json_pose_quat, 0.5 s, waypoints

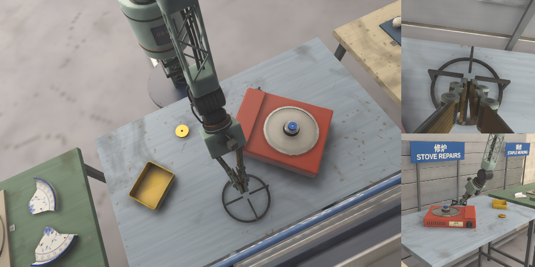R 967 -15 64, 67 -1 -74, -1 -100 0, 5. Camera 1117 -103 943, -41 4 -91, 40 91 -14
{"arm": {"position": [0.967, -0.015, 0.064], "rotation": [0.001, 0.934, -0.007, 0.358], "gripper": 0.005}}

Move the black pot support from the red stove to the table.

{"arm": {"position": [0.967, -0.015, 0.062], "rotation": [0.001, 0.934, -0.006, 0.357], "gripper": 0.021}}
